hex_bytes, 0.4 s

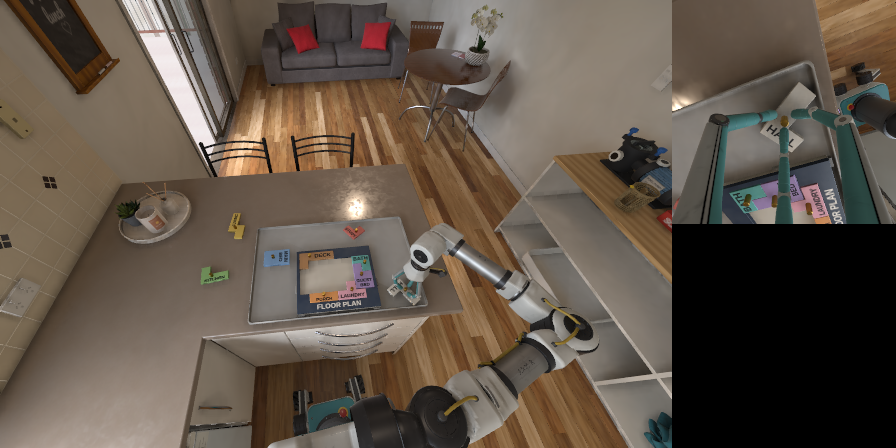R 265 931 390, 0 100 0, -70 0 -72, 25, tips 0 -19 199, 17 9 200, -16 10 199. Base. Camera 962, 0 80 60, 100 1 0

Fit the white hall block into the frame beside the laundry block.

800800800800800800EBB80083A7F87B27DA7FE8347D8801800800800
